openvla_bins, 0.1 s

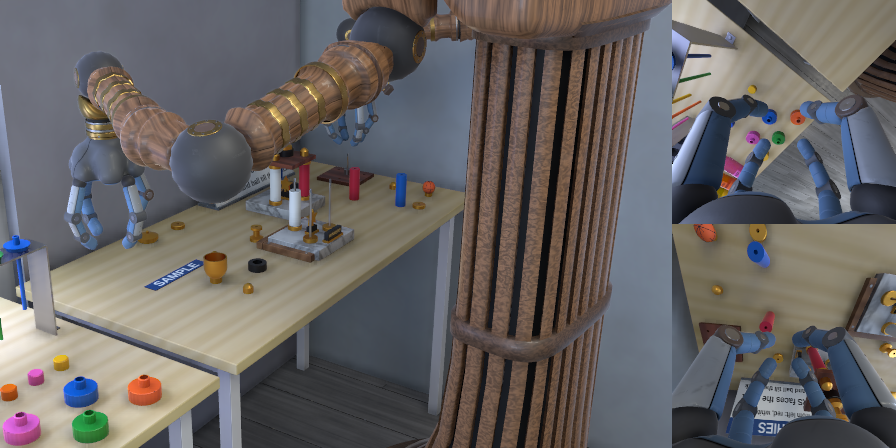R 38 -240 2429, -1 93 36, -93 12 -36, 41, tips 0 -31 178, 30 0 179, 0 30 179, -30 0 179. L -400 15 1575, -2 93 37, 63 -27 72, 69, tips 0 45 179, 44 0 179, 0 -44 179, -44 0 179. Base. Camera 874, 2 -93 -37

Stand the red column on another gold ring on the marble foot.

133 134 139 128 128 128 54 128 128 128 128 128 128 128 128 128 128 128 128 128 128 128 128 128 128 91 128 128 128 128 128 128 128 128 128 128 128 128 128 128 128
